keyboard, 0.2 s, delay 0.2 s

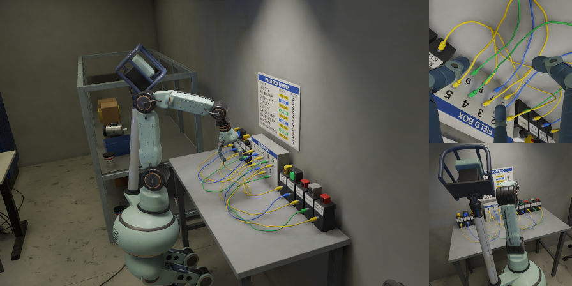R 51 716 1630, 23 97 8, -55 6 83, 88, tips 0 -52 147, 45 26 147, -45 26 146. Base. Camera 937, -3 37 93, 100 7 0

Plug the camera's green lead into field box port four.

esc
